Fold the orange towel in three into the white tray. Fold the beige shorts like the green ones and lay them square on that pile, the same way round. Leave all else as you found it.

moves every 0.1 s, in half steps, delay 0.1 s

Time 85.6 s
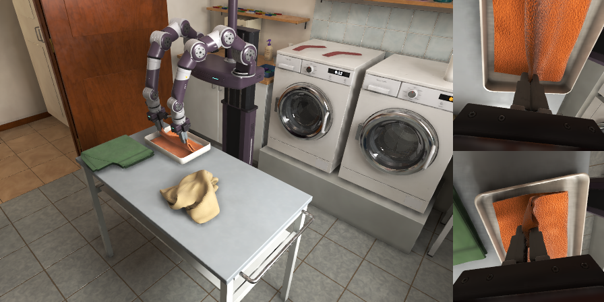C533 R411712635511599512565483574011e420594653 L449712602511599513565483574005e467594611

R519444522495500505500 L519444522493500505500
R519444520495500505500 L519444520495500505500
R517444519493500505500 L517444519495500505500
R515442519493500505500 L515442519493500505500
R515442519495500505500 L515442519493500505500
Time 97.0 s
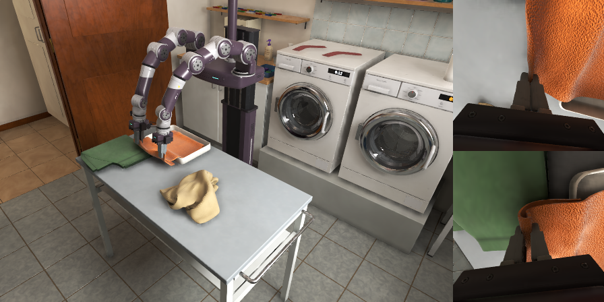C533 R385718605488598487565517574028e415607649 L422719572489599487565517574014e464607606

hold
hold
hold
hold
R505474507503500496500 L505474505503500496500
R508452512507500495500 L511450508507500493500
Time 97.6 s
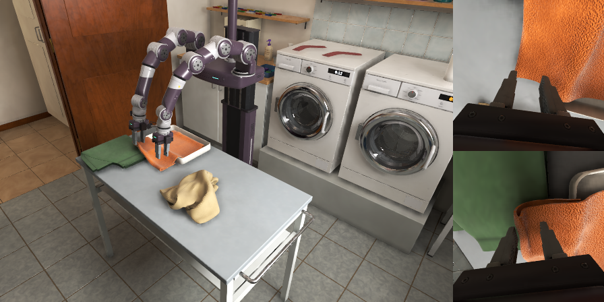C533 R385718605489599487565517574040e415607649 L422718572489599487565517574040e465607606

R511448516509500493500 L514446513507500493500
R517460521509500493500 L519460520507500493500
R522472528507500493500 L524472526509500493500
R528480535507500493500 L529478533509500493500
R533484542507500493500 L536484541507500493500
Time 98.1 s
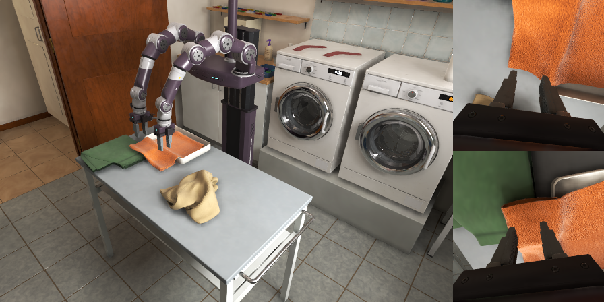C533 R389708610494600494566509575040e415597650 L427708577494600494566508575040e465597606

R538486547509500493500 L540486548507500493500
R540490550507500493500 L542490548507500493500
R538494547507500495500 L539494545507500495500
R535504543505500497500 L535504543505500497500
R534512538 L534512540
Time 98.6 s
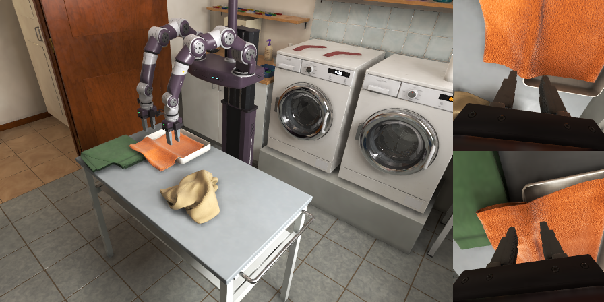C533 R399706622499600499566501575040e418589652 L437706588499600500566501575040e467589609

R532520538 L532520538
R530522536 L530522536
R520516524 L520516524
hold
hold
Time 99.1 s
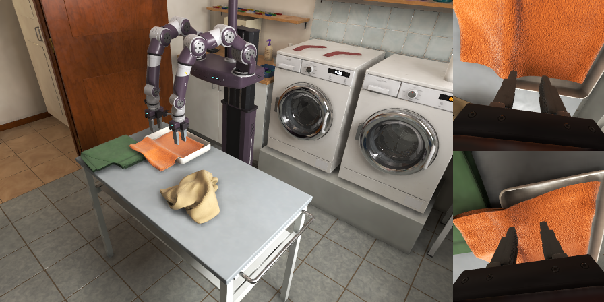C533 R405711629500600500566500575040e419589652 L443711595500600500566500575040e467589611

L502498500
R500500502 L502502500
R500514502 L502514502
R500530502 L500530502
R500538502 L500538502
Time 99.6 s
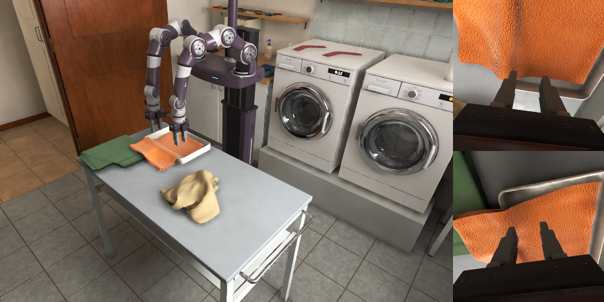C533 R405713629500600500566500575040e419590652 L443713596500600500566500575040e467590611

R500538502 L500538502
R500538502 L500538502
R500538502 L500538502
R501538504 L500536502
R501536504500500500497 L500536502500500500497
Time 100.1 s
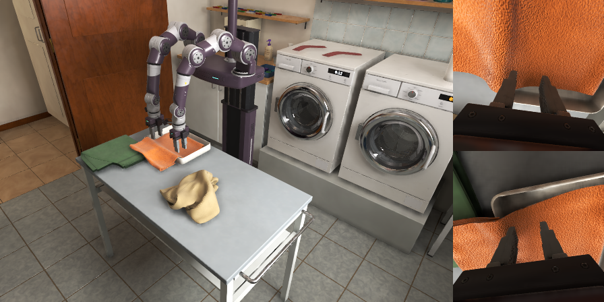C533 R405725629500600500566500575040e418602651 L443725596500600500566500575040e465602610

R500536502500500500497 L500536502
R500536502 L500536502
R500522502 L500522502
hold
L502498500
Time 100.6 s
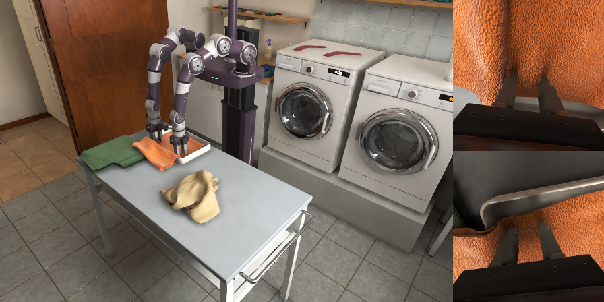C533 R404732629500600501566499575037e417609651 L443732596500600501566499575037e464609610

hold
hold
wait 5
R502502500 L502500502
R500504500 L500502500
R500504500 L500504500
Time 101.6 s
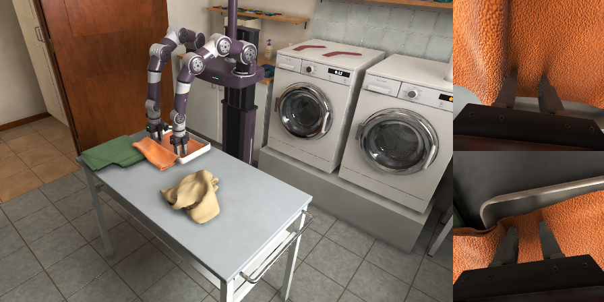C533 R404732629500600500566500575037e417609651 L443732596500600500566500575037e464609610

R500506500 L500506500
hold
R500506500
hold
hold
R500506500500500500495 L500504500500500500495
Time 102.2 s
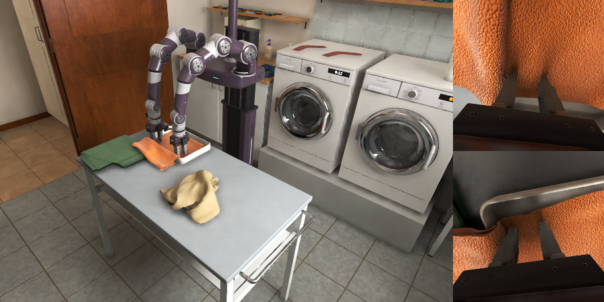C533 R404732629500600500566500575037e417610651 L443732596500600500566500575037e464610610

hold
hold
hold
hold
hold
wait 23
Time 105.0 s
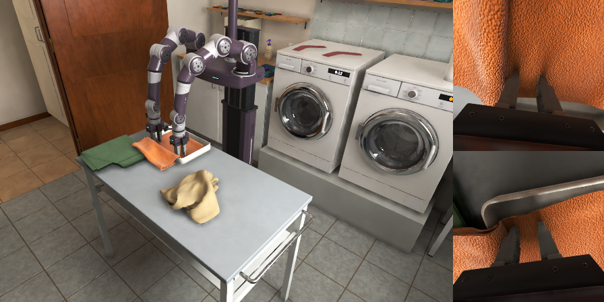C533 R404732629500600500566500575032e417610650 L442732595500600500566500575032e464610610

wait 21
R504506503500500500493 L502504502500500500493
hold
hold
hold
R502506502500500498494 L502504502500500500494
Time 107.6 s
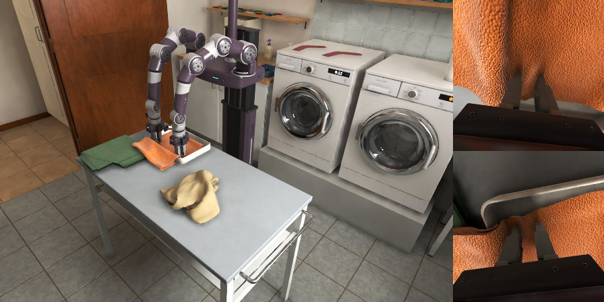C533 R404732629499600500566500575025e418610650 L442732595500600500566500575026e464610610

hold
R502504502500500500497
R502504502500500500490
hold
R502506502500500500510
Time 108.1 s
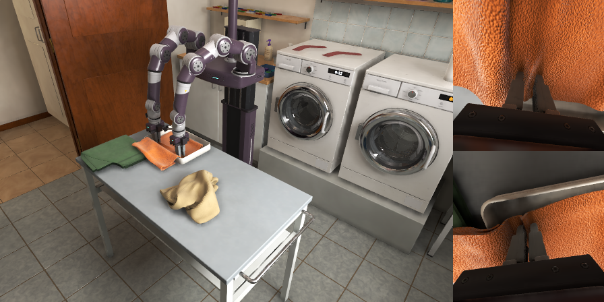C533 R404732629500600500566500575009e417610651 L442732595500600500566500575020e464610610

hold
hold
hold
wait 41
R502504502500500500493 L502502502500500500493
hold
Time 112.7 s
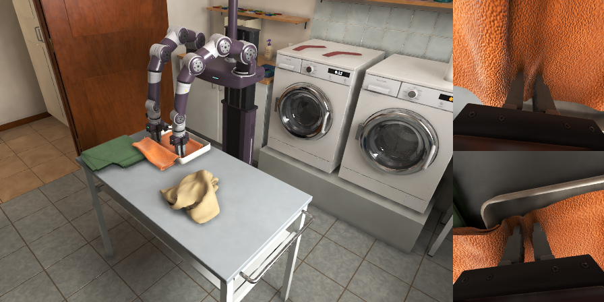C533 R404732629500600500566500575019e417610651 L442732596500600500566500575020e464610610

hold
hold
R502504502500500500496 L504502501500500500496
hold
R502504502500500500497 L502502502500500500497
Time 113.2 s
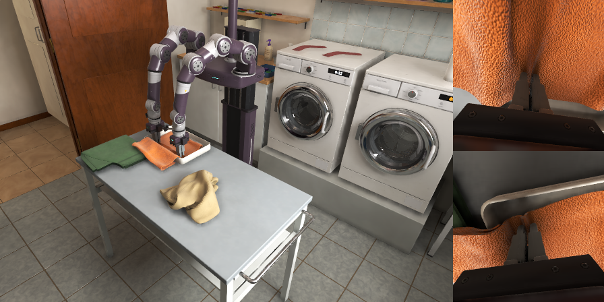C533 R404732629500600500566501575008e417610651 L442732596500600500566501575008e464610610

L502502502
hold
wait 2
R502504502500500498490 L502502500500500498490
hold
hold
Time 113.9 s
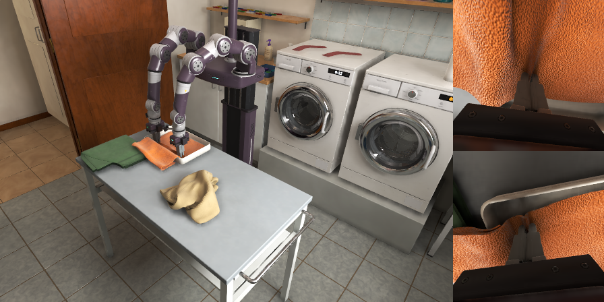C533 R404732629500600500566500575004e417609651 L442732596500600500566500575005e464610610

hold
hold
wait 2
R502492502 L502490502
R502478502 L504476503
R504460503 L504460503
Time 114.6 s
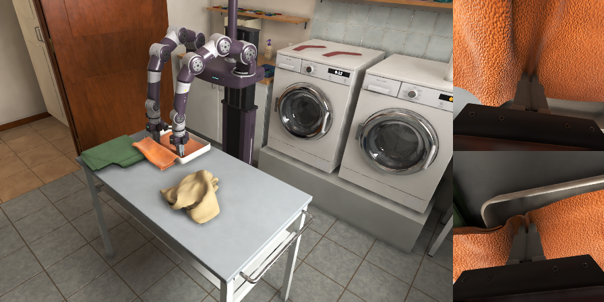C533 R404731629500600500566500575004e417609651 L442731596500600500566500575005e464609610

R504448503 L504448503
R506442503 L504442503
R504440503 L504440503
R504442503502500500500 L504440503
R502442502 L504440503
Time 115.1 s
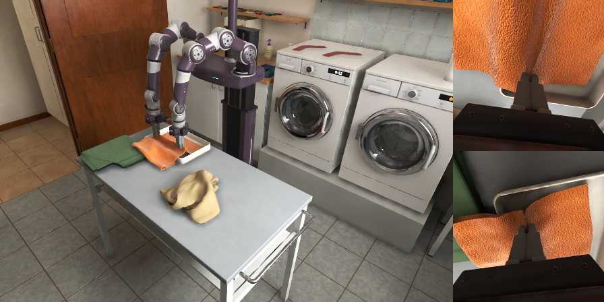C533 R405717630500600499566501575004e418596652 L443717596500600499566500575005e465597611

R502440502 L504442503
R503440505 L503442505
R503440505 L503440505
R504442503 L503440505
R505442505 L504442503
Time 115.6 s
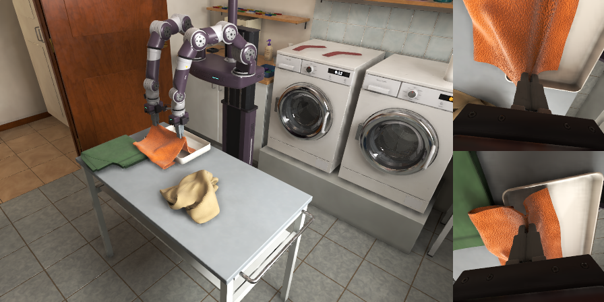C533 R405702630500600500566500575004e420582654 L443702597500600499566500575005e468582613

R505442505 L504442503
R505442505 L505442505
R503442505 L505440507
R505442505 L505442507
R505440507 L507442507
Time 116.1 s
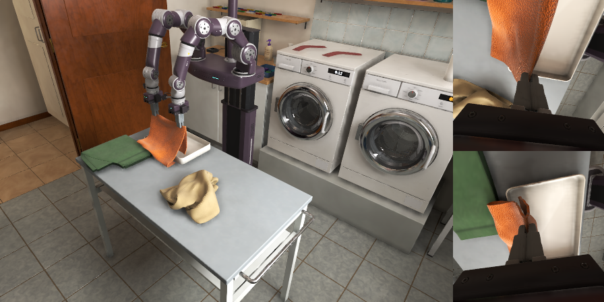C533 R406687631500600500566500575004e423569659 L444686597500600499566500575005e473569616

R507442507 L507442507
R508442510 L508442510
R510444512 L510444512
R512444512 L512444512
R512444514 L512444514
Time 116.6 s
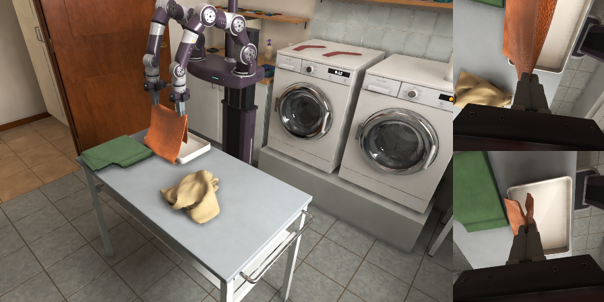C533 R408672633500600500566500575004e427557666 L446672600500600499566500575005e479558621

R513444517 L513444517
R515446519 L517446519
R519446520 L517446519
R521448522 L519448522
R522450524 L522450526
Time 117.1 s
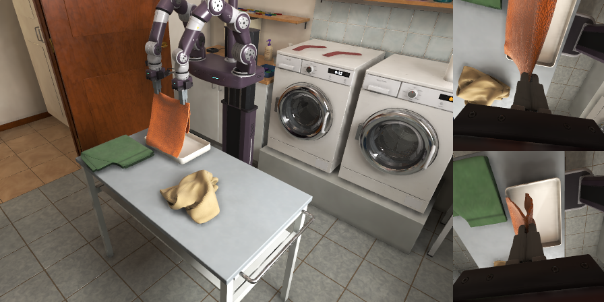C533 R412657637500600500566501575004e433547674 L450657604500600499566500575005e487547627

R525454529 L525454529
R529460533 L529460533
R532466538 L532466538
R534472540 L534472540
R535478543 L535478543
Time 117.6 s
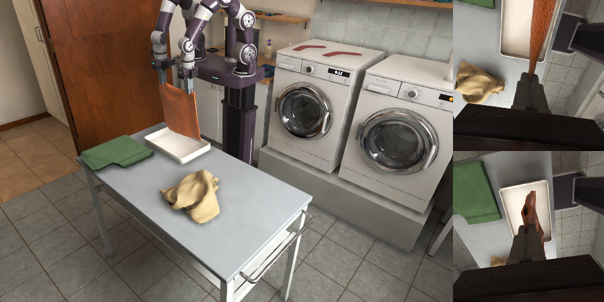C533 R419647645500600500566501575004e440539685 L457647612500600499566500575005e497539635

R536482541 L536484541
R531488534 L531488534
R522492526 L522492524
R512496514 L512496514
hold
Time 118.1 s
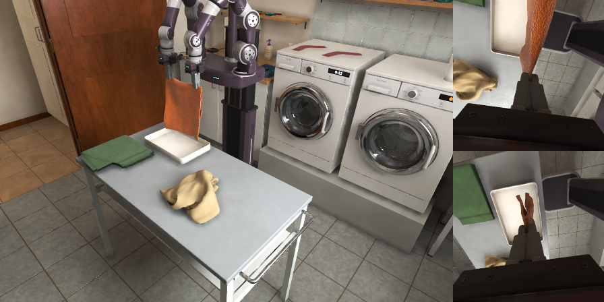C533 R426643654500600500566500575004e446534695 L465644620500600500566500575005e506535641

hold
hold
hold
hold
hold
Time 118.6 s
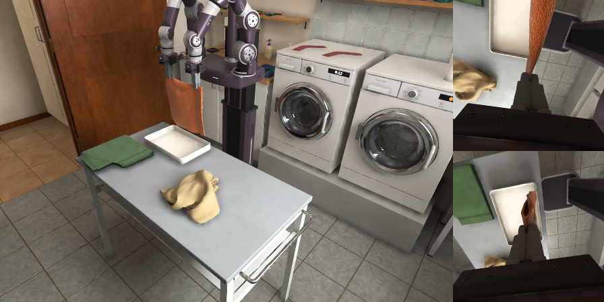C533 R426644654500600500566500575004e446534695 L464644620500600500566500575005e506535641

hold
hold
hold
hold
hold
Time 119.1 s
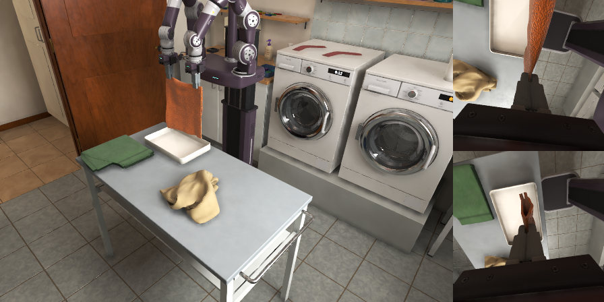C533 R426644654500600500566500575004e446534695 L464644620500600500566500575005e506535641

hold
hold
hold
hold
hold
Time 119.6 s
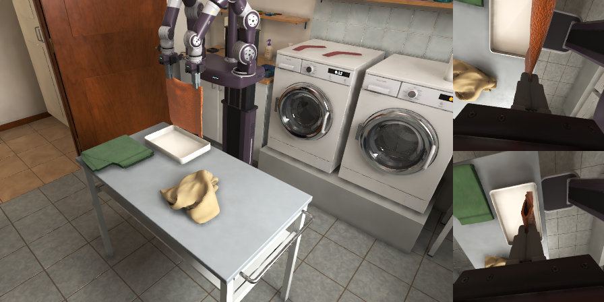C533 R426644654500600500566500575004e446534695 L464644620500600500566500575005e506535641

hold
hold
hold
hold
hold
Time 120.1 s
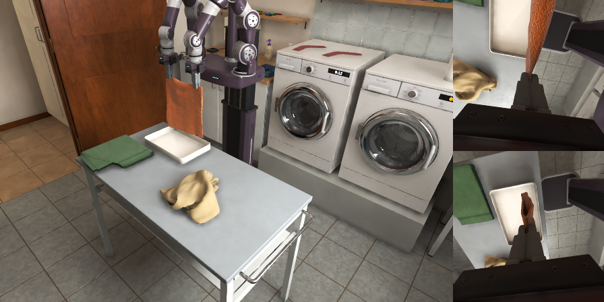C533 R426644654500600500566500575004e446534695 L464644620500600500566500575005e506535641

hold
hold
hold
hold
hold
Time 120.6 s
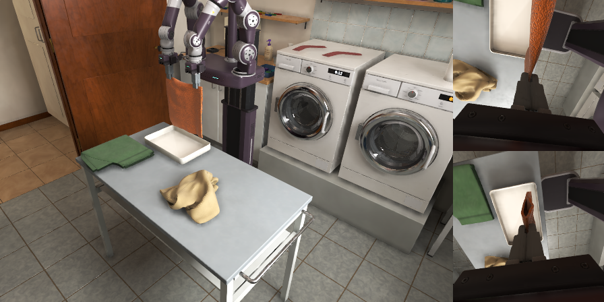C533 R426644654500600500566500575004e446534695 L464644620500600500566500575005e506535641

hold
hold
hold
hold
hold
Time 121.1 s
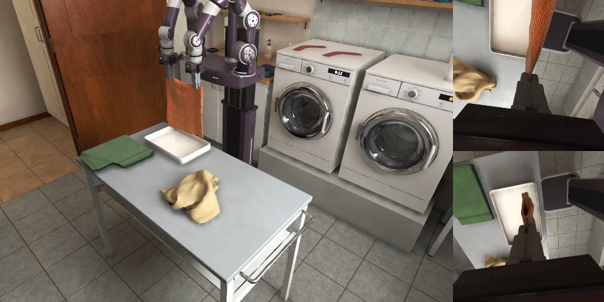C533 R426644654500600500566500575004e446534695 L464644620500600500566500575005e506535641

hold
hold
hold
hold
hold
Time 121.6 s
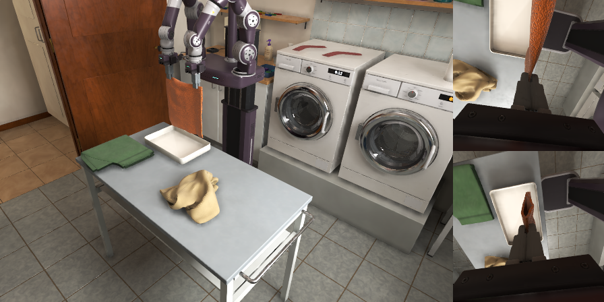C533 R426644654500600500566500575004e446534695 L464644620500600500566500575005e506535641

hold
hold
hold
hold
hold
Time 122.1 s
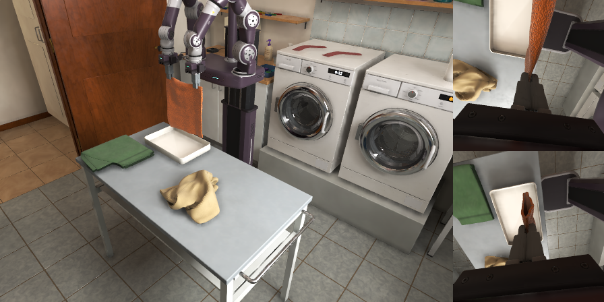C533 R426644654500600500566500575004e446534695 L464644620500600500566500575005e506535641

hold
hold
hold
hold
hold
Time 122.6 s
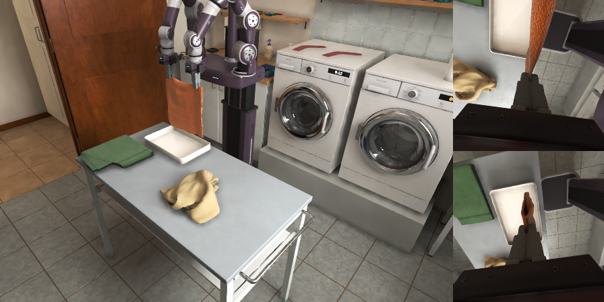C533 R426644654500600500566500575004e446534695 L464644620500600500566500575005e506535641

hold
hold
hold
hold
hold
hold
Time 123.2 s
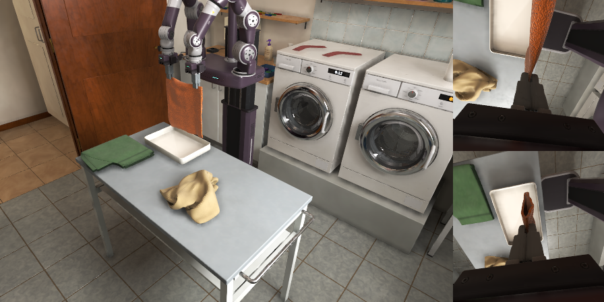C533 R426644654500600500566500575004e446534695 L464644620500600500566500575005e506535641

hold
hold
hold
R502506502 L502504502
R503512505 L503512505
R505520507 L505522505
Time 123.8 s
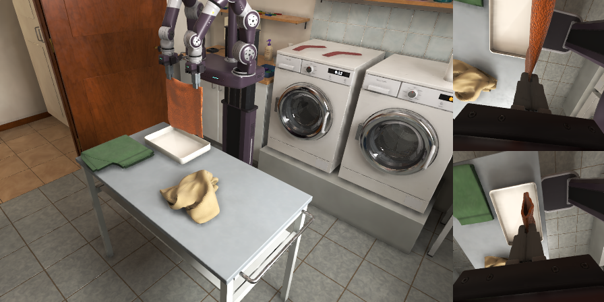C533 R426645654500600500566500575004e446534694 L465645621500600500566500575005e506535641

R505526505 L505528505
R504530503 L504530503
R502532500 L502530500
R498530498 L498530498
R495528495 L493528493
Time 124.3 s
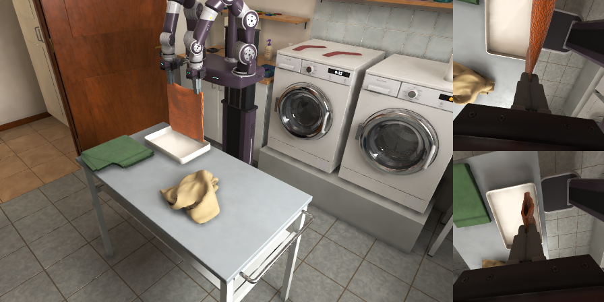C533 R427652654500600500566500575004e444537690 L465652621501600500566500575005e501538639

R490524488 L490524488
R485520483 L487520483
R483518481 L483518481
R485518481 L483518481
R485520483 L485518483
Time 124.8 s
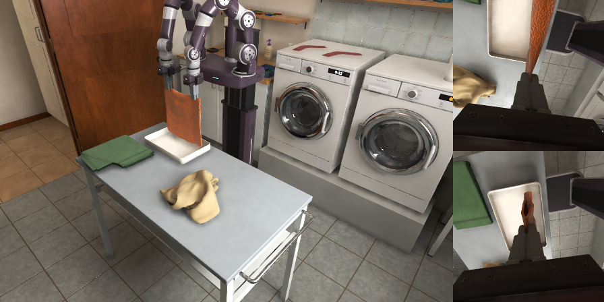C533 R423658650500600500566500575004e440541683 L461659617501600500566499575005e495542635

R487520483 L487520483
R487520483 L487522483
R487522483 L487520483
R486522485 L487520483
R487522483 L487522483
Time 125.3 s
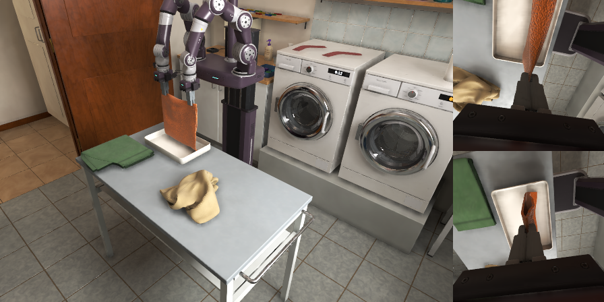C533 R419665646500600500566500575004e436546676 L457665612501600500566499575005e489547630

R487520483 L487522483
R487522483 L487522483
R486520485 L486520485
R486520485 L486520485
R489520484 L489522484
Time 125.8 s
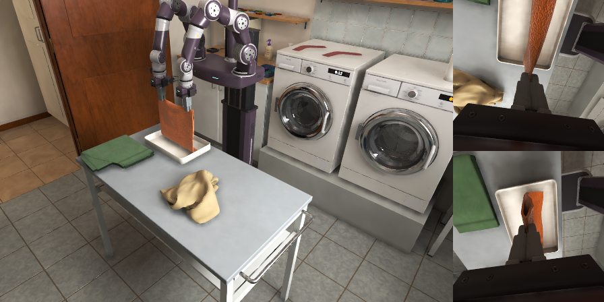C533 R415671641500600500566500575004e432552671 L453671608501600500566499575005e483552626

R489522484 L489522484
R487522483 L487522483
R487522483 L487522483
R487522483 L487522483
R487522483 L487522483
